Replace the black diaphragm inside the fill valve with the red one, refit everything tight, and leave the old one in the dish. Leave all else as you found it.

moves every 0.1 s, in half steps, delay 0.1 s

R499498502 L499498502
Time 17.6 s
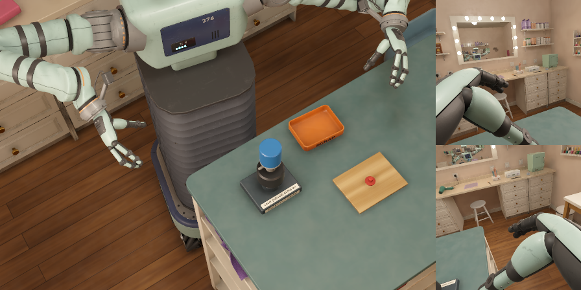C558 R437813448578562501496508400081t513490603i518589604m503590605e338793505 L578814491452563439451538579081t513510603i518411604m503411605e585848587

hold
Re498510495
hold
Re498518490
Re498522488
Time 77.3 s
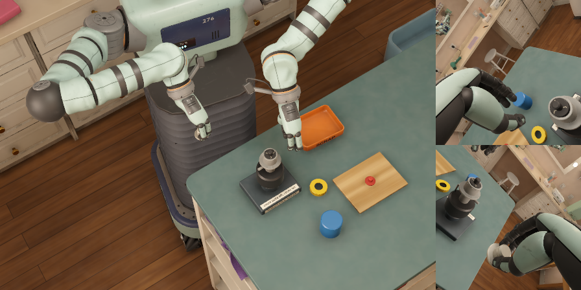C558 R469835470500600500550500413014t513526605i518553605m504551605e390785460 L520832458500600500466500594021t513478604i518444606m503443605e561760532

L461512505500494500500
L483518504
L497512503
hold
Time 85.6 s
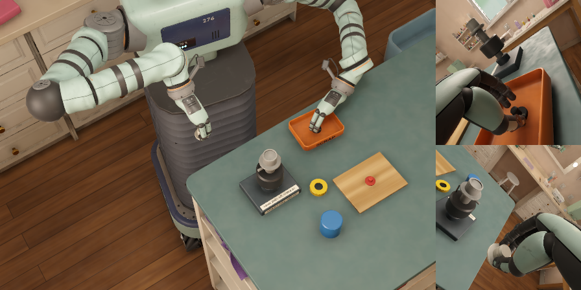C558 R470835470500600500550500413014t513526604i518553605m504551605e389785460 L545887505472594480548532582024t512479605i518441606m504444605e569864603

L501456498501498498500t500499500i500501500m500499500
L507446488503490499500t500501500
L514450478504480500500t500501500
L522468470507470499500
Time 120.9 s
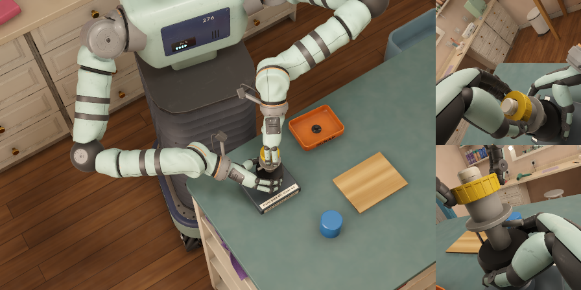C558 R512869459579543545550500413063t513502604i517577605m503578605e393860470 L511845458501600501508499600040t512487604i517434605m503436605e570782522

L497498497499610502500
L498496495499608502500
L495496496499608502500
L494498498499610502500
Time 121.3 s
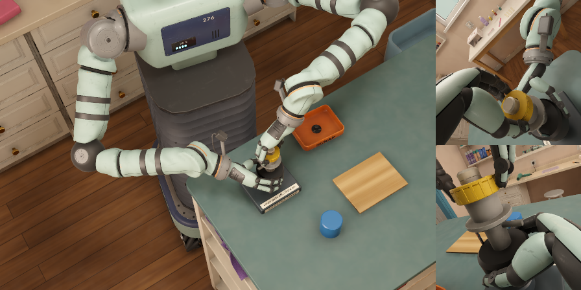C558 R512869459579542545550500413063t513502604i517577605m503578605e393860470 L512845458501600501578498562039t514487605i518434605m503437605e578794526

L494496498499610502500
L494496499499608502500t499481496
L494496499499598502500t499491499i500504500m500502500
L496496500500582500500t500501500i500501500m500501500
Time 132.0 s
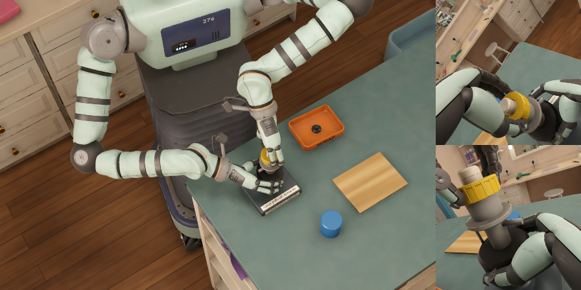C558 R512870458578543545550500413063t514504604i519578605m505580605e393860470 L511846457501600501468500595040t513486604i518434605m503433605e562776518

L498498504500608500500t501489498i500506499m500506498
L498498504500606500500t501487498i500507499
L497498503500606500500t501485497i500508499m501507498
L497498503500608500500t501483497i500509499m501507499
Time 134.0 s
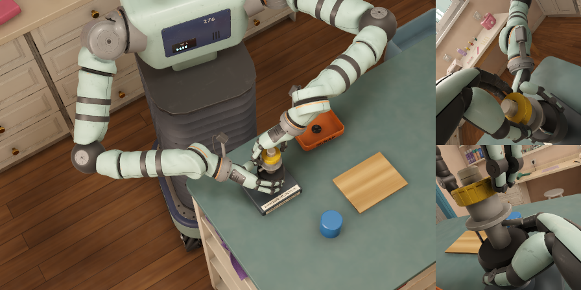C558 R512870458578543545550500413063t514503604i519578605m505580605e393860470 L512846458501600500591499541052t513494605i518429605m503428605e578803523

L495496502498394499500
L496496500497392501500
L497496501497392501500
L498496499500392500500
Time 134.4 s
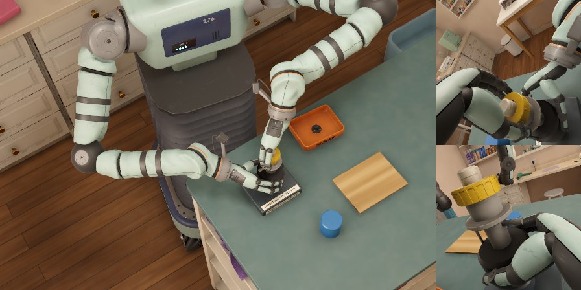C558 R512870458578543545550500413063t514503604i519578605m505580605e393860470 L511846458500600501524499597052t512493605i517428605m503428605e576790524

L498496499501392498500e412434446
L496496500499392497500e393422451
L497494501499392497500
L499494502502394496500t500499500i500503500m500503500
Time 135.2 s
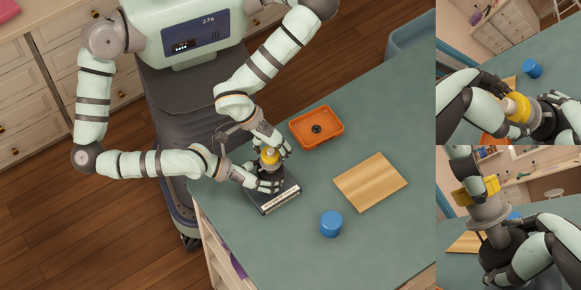C558 R512870458578542545550500413063t514503604i519578605m505580605e393860470 L511846457500600500405500531046t512491605i517432605m503432605e538767509

Lt500497500m501500500
Lt500496500i500499500
L497496503500506500500t500496500
L498496504500526500500t500499500
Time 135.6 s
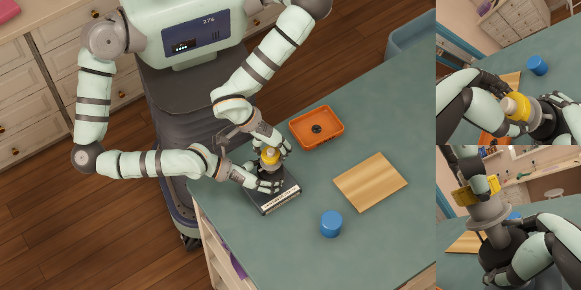C558 R512870458578543545550500413063t514503604i519578605m505580605e393860470 L511846457500600500403500526044t513488605i518431605m504432606e535766509

L498496504500552500500t500495499i500505500m500503499
L498498504500580500500t501489498i500509499m500506499
L499498502500598500500t501484497i500512499m500507499
L499498502499606502500m500507499
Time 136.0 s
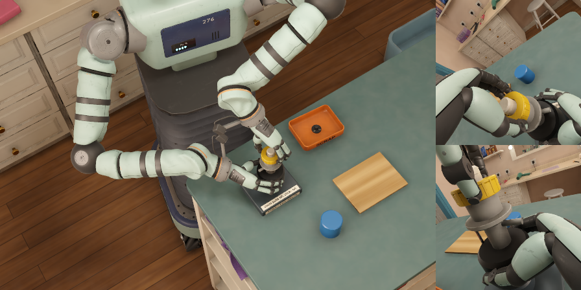C558 R512870458578542545550500413063t514503604i519578605m505580605e393860470 L511846457500600500420500560041t513486605i518432605m504432605e546769511

L499498502499606502500t500484497i499511499m500508499
L499498502500606500500
L497498501500608500500
L497498501502608501500i500509498
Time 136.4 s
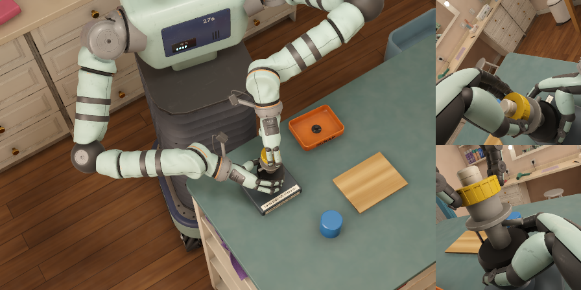C558 R512870458578543545550500413063t514503604i519578605m505580605e393860470 L511846458501600500488500599039t513486605i518435605m503434605e569782520

L497498501501608503500
L498498499501606503500
L498498499499606502500
L496498498501606503500
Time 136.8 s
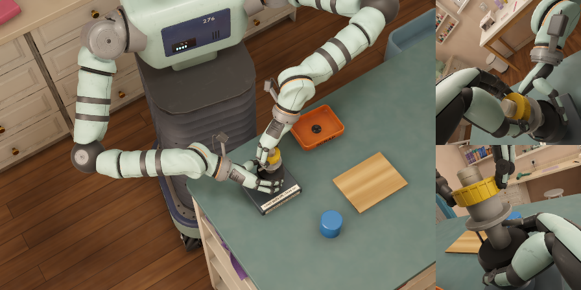C558 R512870459578543545550500413063t514503604i519578605m505579605e393860470 L511846458501600500565499576039t514487605i518435605m503435605e578794526

L496498498502608501500
L494498498502610501500t497482496m500504499
L494498498504606502500t497486497i500506499m500503499
L494496498502588501500t499495500i500502500m500501500
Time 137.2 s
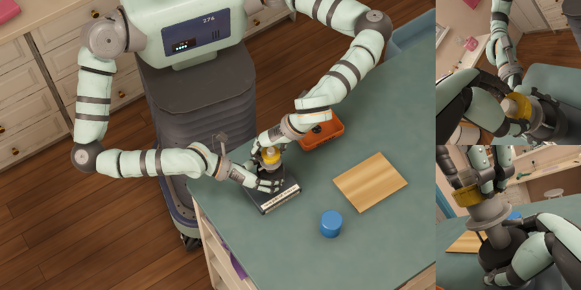C558 R512870459578543545550500413063t514503604i519578605m505579605e393860470 L512846458501600499600499505039t515487605i518435605m503435605e574806517

L493496497502566501500t500501500i500499500m500499500
L492498499502538501500t499502500
L494498499502510501500t499502500i500499500m500498500
L496496500501480498500t499502500i500498500m500497500
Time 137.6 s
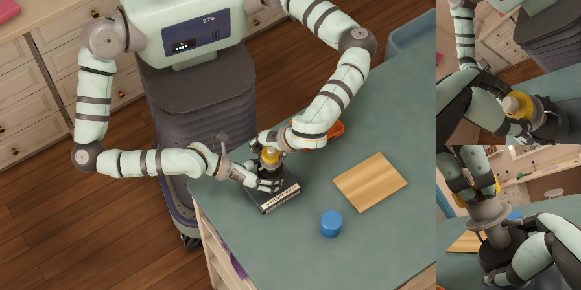C558 R512870459578542545550500413063t514503604i519577605m505579605e393860470 L511846458500600499590500456043t516489605i519433605m503434605e565808509

L497496503501454498500t499505500i500495500m500495500
L497496503500428500500t498504500i499495500
L497498501500406500500i499497500
L497498501500396500500t498500500e548470556
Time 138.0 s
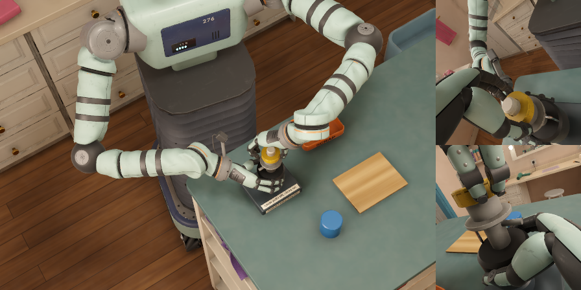C558 R512870459578542545550500413063t514503604i519577605m505579605e393860470 L511846458501600500599499487051t515493605i518429605m503429605e571808514

L497496501499396502500
L496496500499396502500
L495496502499396502500
L497496503500396500500
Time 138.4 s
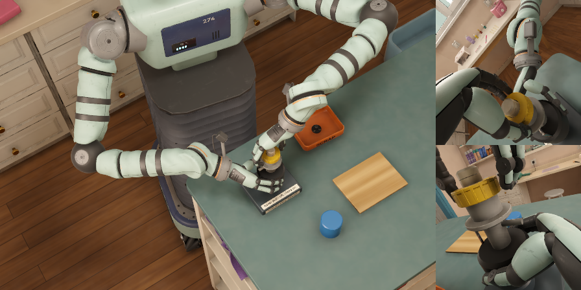C558 R512870459578542545550500413063t514503604i519577605m505579605e393860470 L511846458501600501579499562052t513493605i518428605m503429605e578798524

L497496501500400500500t500498500i500503500m500503500
L496496498497418501500t500496500i500505500m500505500
L496496498498440499500i500505500m500505500
L498496499498468499500t500497500i500505500m500505500
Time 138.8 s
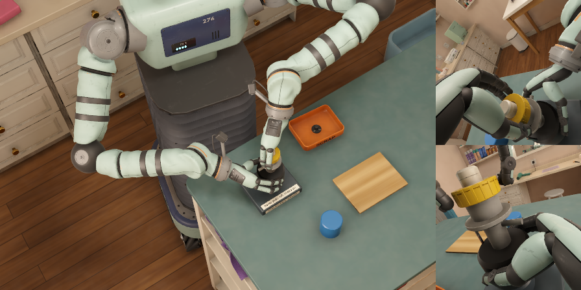C558 R512870459578542545550500413063t514503604i519577605m505579605e393860470 L511846458500600500519500598049t513492605i518430605m503431605e574786524

L498496499498490499500t500501500i500505500m500505500
Li500505500m500505500
Li500505500m500501500
Lt500497500i500501500m500501500
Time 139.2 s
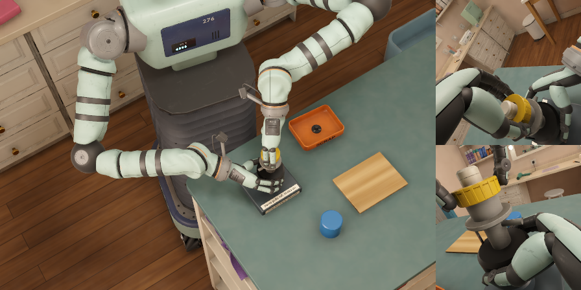C558 R512870459578542545550500413063t514503604i519577605m505579605e393860470 L511846457500600499505501600043t513492605i518436605m503436606e572784522

Lt500489499i500504499m500503499
L498498504500512500500t501483498i500508499m500505499
L498498504500532500500t501483497i500510498m500506498
L500498504502558501500t500483497i500512498m501508498
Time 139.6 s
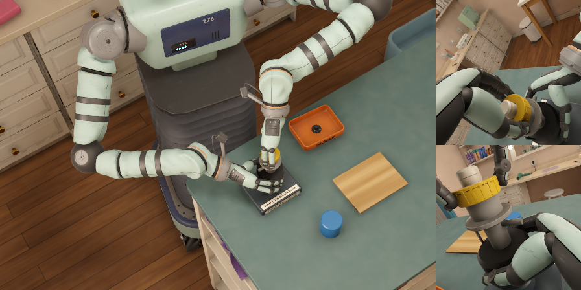C558 R512870459578542545550500413063t514503604i519577605m505579605e393860470 L511846457500600500509500600041t513489605i518437605m503436606e573785523

L500498504503584499500t500488499i500509499m501507499
L501498503500600500500t499488498i499510498m501508498
L502498501500604500500t499486498i499511498
L502498501500604500500t499483498i499512498m500509498
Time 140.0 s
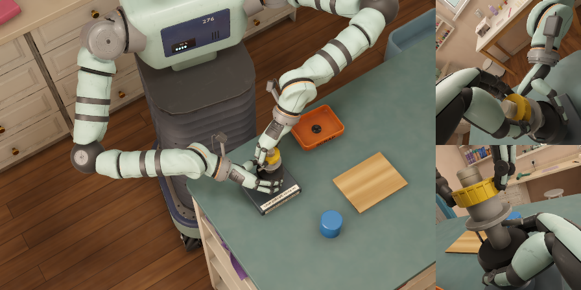C558 R512870458579542545550500413063t514503604i519577605m505579605e393860470 L511846458501600500569499572040t514489605i518437605m504436606e578793526

L502498501501606503500t498483497m500508498
L502498501501606503500
L503498499500606500500
L501498498500594500500t498492499i499506499m500504499
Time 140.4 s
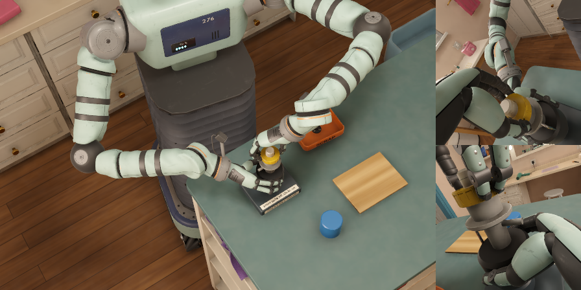C558 R512869459578542545550500413063t514503604i519577605m504579605e393860470 L511846458500600500600500501039t515489605i518437605m503437605e574805518

L500498500500572500500t500501500i500501500m500501500
L500498500501546498500i500499500m500499500
Rt503551485i497463494m501479497 L500498500501520498500t499501500i500499500m500498500
L500498500501492498500t500502500i500499500m500498500
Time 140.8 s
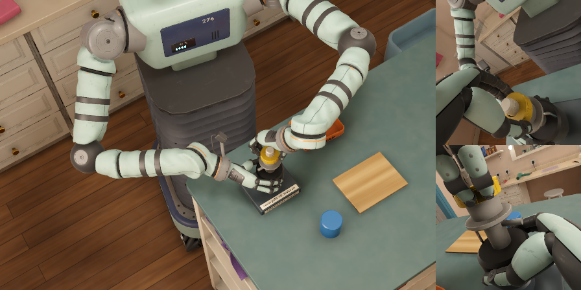C558 R512870459578542545550500413063t515503604i519577605m504579605e393860470 L511846458500600500590500457042t516490605i518435606m503436606e565807509

L502498501500464500500t500503500i500499500m500497500
L502498501498438499500t499504500i500494500m500494500
L500498500500412500500t498502500i499494500
L500498500500396500500
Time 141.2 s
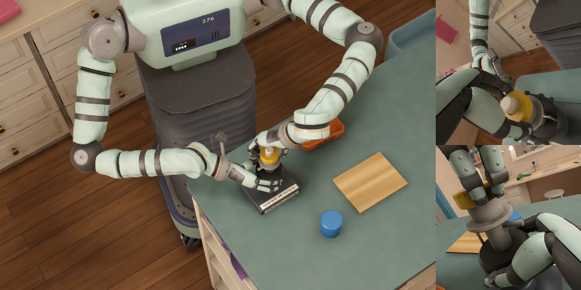C558 R512869459579542545550500413063t513502604i516577605m505578605e393860470 L511846458501600500598499480048t515492605i519432606m503432606e569807513

L499498502500392500500t498500500i499499500e541458555
L499496502497392501500
L497496501497392501500
L497498501499394502500
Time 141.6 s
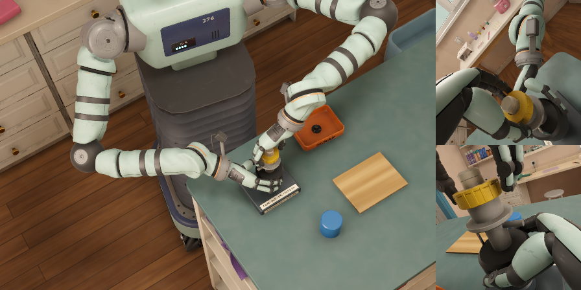C558 R512869459579542545550499413063t512502604i516577605m505578605e393860470 L511846458501600500576499565053t513493605i518428606m503429606e578799524

L497498501499394502500
L498496499497404501500t500495500i500503500m501505500
L498494499497424501500
L498496499500452500500m500505500
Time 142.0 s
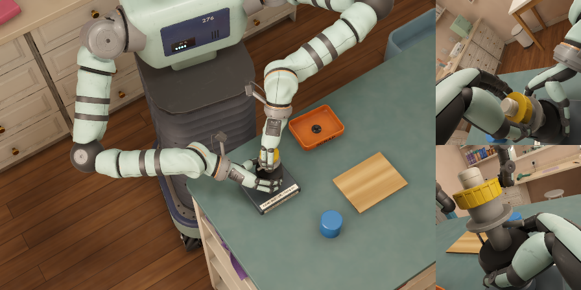C558 R512869459579542545550499413063t512502604i516577605m505578605e393860470 L511846458500600500519500598051t513493605i517428606m503429606e574786524

L500498500501478498500t500501500i500503500m500506500
Li500504500m500506500
Lm500506500
Li500505500m500501500
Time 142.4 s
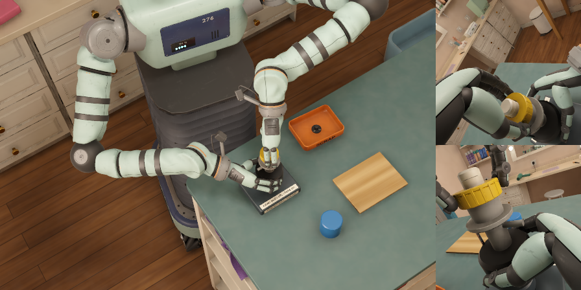C558 R512869459579542545550499413063t512502604i516576605m505578605e393860470 L511846458501600500496500600044t513492605i517433606m504437606e570783521

Li500506500m500500499
L499498502500504500500i500506500
L499498502500524500500t500497500i500503499m500504499
L499498502500550500500t500490499i500507498m500506499
L500498504502576501500t501484498i500511497m500508498
